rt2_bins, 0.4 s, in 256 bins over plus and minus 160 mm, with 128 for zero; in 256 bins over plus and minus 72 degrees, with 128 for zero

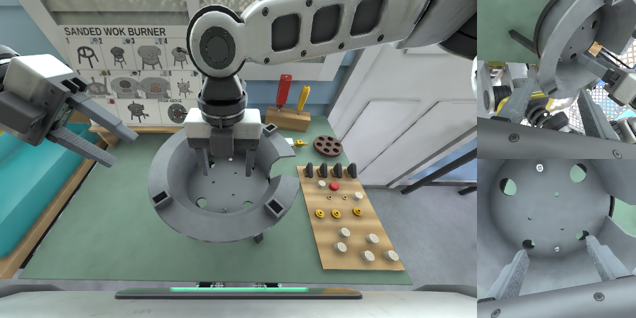R 297 23 230, -13 0 -99, -3 -100 0, 75. L 288 198 304, -16 -65 -74, 22 -76 61, 58. Base. Head 0 52. Camera 115 0 496, 62 0 -79, 0 -100 0

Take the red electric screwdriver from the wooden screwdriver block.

0 202 93 171 126 111 124 81 128 128 128 128 128 128 120 128 128 128 128 128
